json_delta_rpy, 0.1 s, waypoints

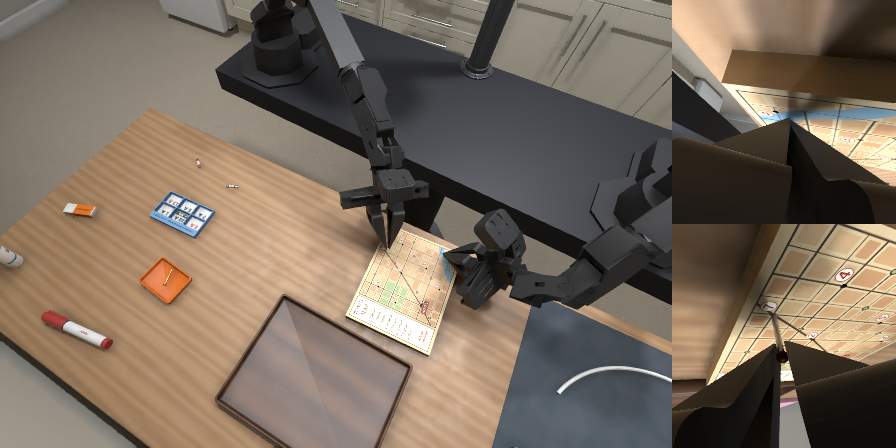R 416 58 46, 51 47 -72, -68 74 0, 4. L 370 161 30, -18 -75 -63, 98 -22 -1, 0. Camera 704 138 610, -42 -27 -87, -54 84 -1

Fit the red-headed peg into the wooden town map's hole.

{"right": {"position": {"x": 0.5, "y": 0.4, "z": -1.0}, "rotation": {"roll": 0.2, "pitch": -0.2, "yaw": 0.2}, "grip": 0.00}, "left": {"position": {"x": 0.1, "y": 0.3, "z": 0.1}, "rotation": {"roll": 0.4, "pitch": -0.3, "yaw": -0.4}}}
